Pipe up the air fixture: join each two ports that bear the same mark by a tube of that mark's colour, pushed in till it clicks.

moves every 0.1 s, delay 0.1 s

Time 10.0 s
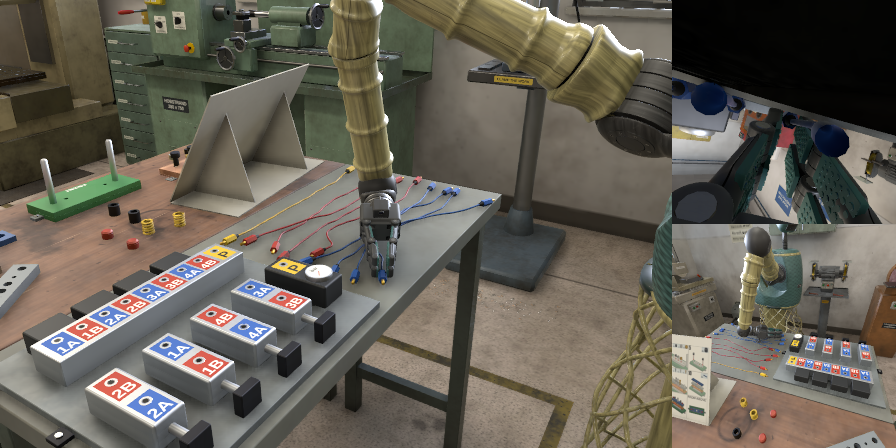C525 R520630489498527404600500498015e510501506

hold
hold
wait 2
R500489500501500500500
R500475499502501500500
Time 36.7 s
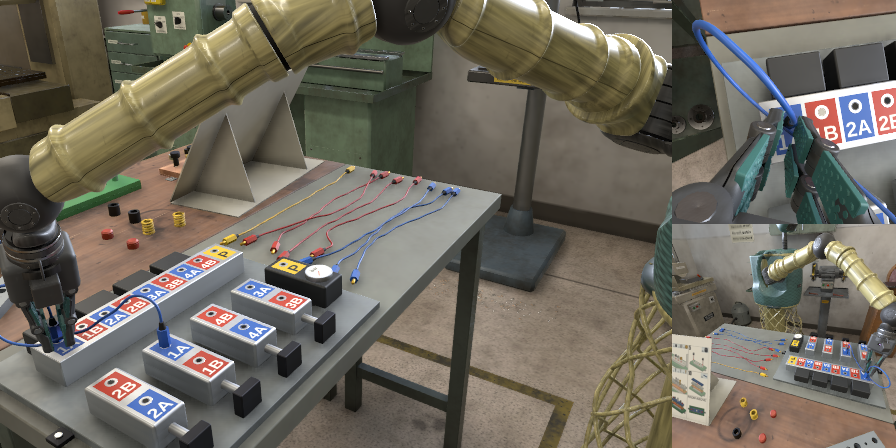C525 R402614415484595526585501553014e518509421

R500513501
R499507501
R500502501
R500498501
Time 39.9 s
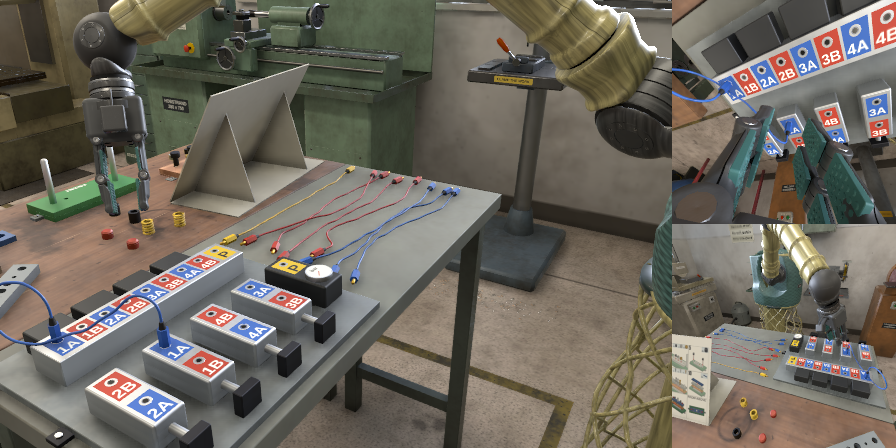C525 R422581450512590457596501527032e523476490

R516506542485509497500
R518507542485510497500
R518507543486511498500
R519508543486511499500
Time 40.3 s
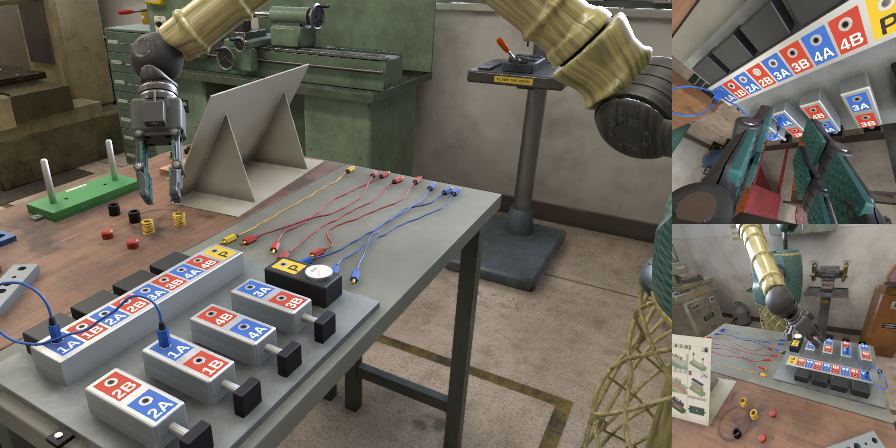C525 R430584469508576436599501513032e528478519

R519508542486512499500e521505544
R520509542487513499500e518496522
R520508540489513500500e515491511
R522508539490514501500e512492508
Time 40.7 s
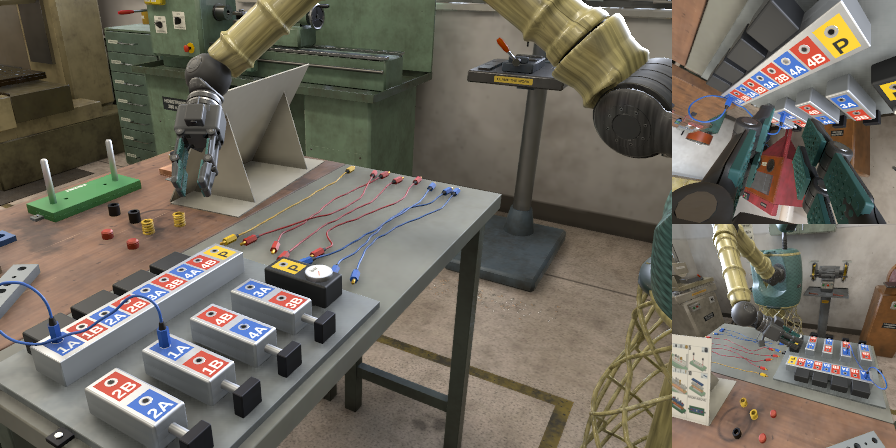C525 R437589488495561421600500494032e537480538

R523507539490514502500e508494504
R523509539490515503500e502499500
R522511538491515503500e496503498
R522514536492515503500e489508496
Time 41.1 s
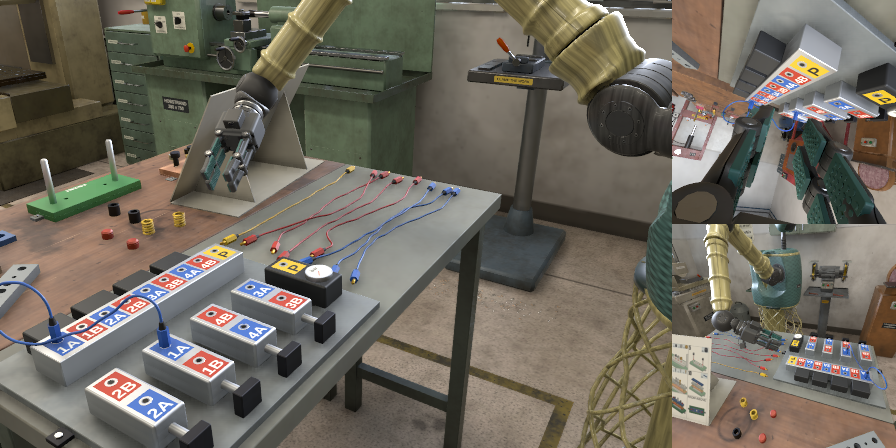C525 R446593507475547416596500471032e543475539

R521518535492516503500e482515495
R519523533493516504500e475523495
R515530527494515504500e470531497
R510537518494514503500e467539501
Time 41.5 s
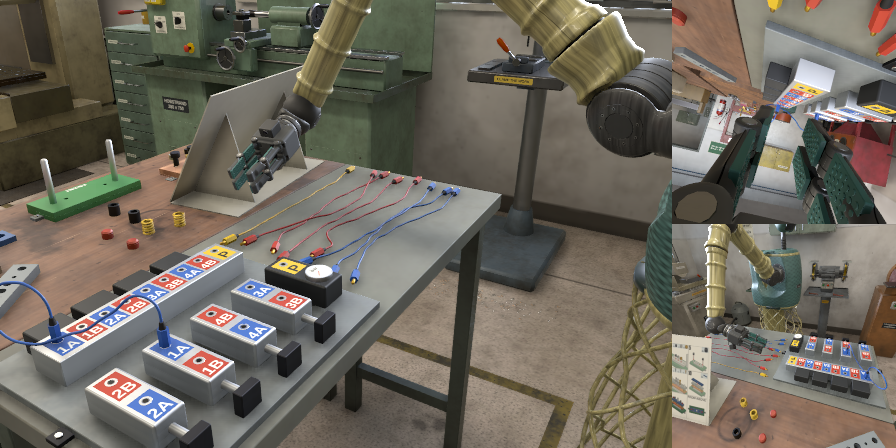C525 R455600524452535419586500449032e539475534

R505538510495510503500e469542503
R501535505497506502500e472538499
R499525503e480528498
R499512502
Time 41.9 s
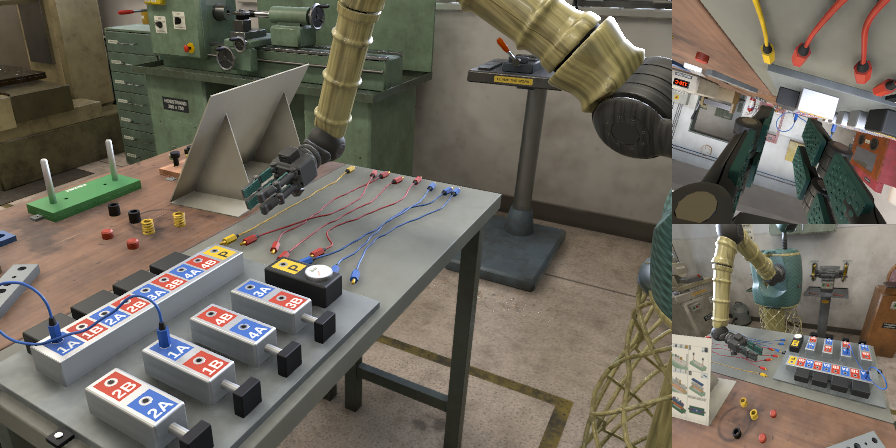C525 R458615528439528426577501437032e527489532

R499503502
hold
hold
R500499498
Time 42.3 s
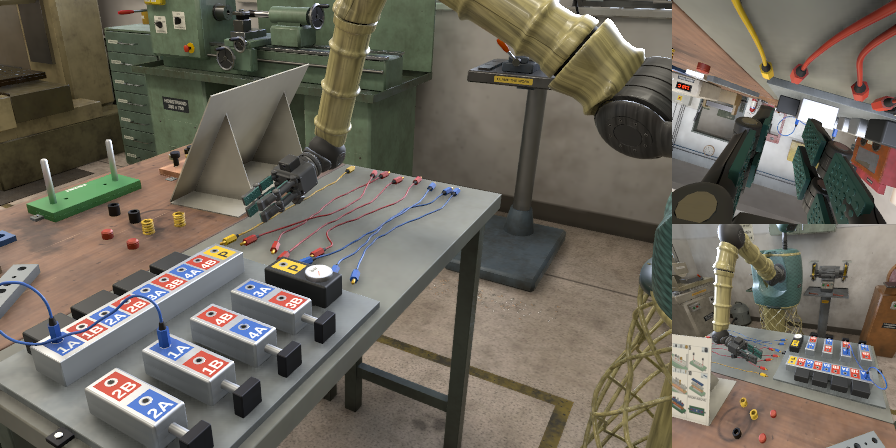C525 R458618529439528426577500436032e525492533

hold
R502497497
hold
hold
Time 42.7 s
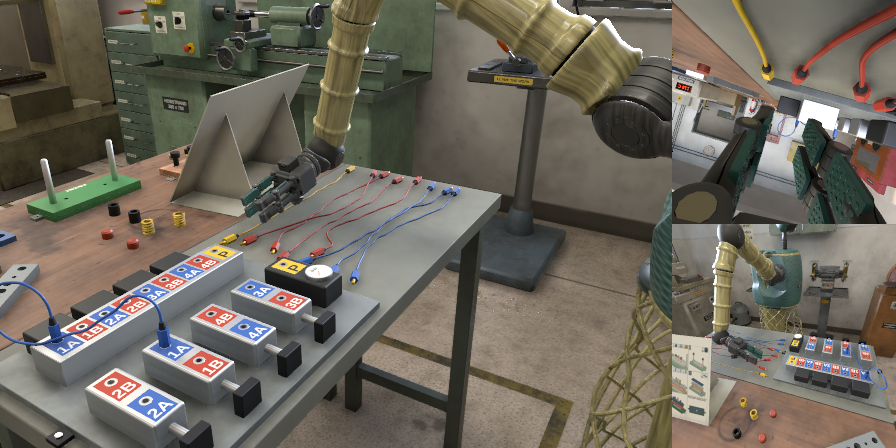C525 R458618529439528426577500436032e525491532

hold
R500507496500500500490
R498515494
R497521494500499500500
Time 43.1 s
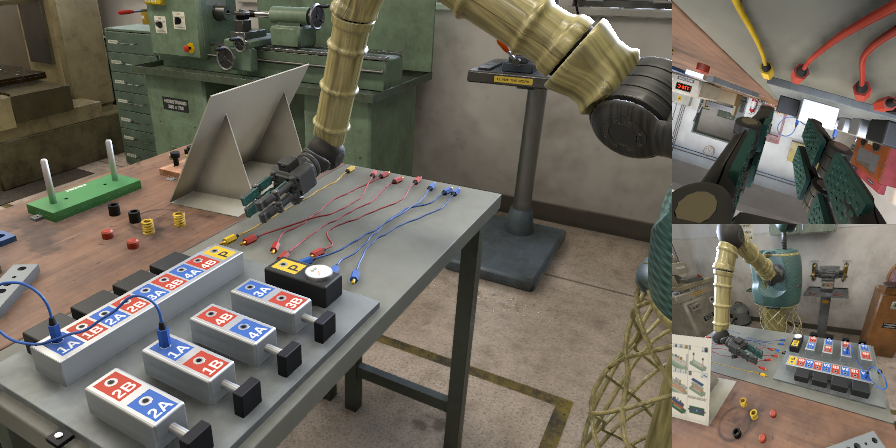C525 R458619529439528426577500436031e525491532

R497521496
R499519499
R500515500
R500509500
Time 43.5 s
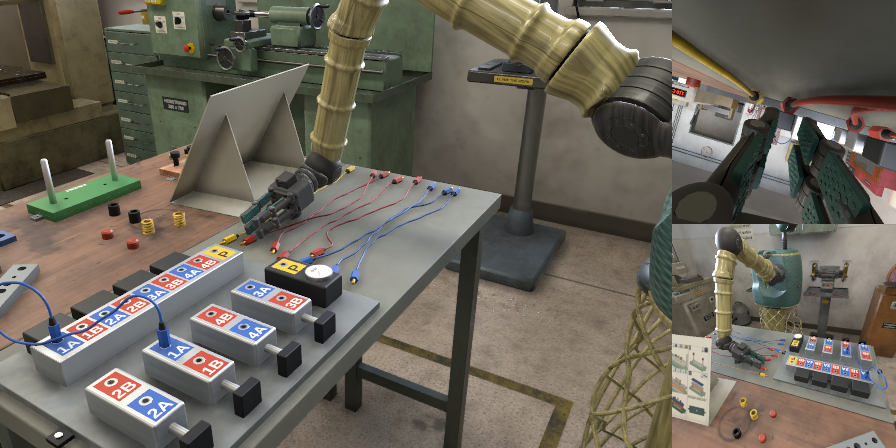C525 R456628527440528425578500437022e523499536

R500504499
R501501499501500500500
R501501499501500500490e496505498
R501501499501500500490e496506499
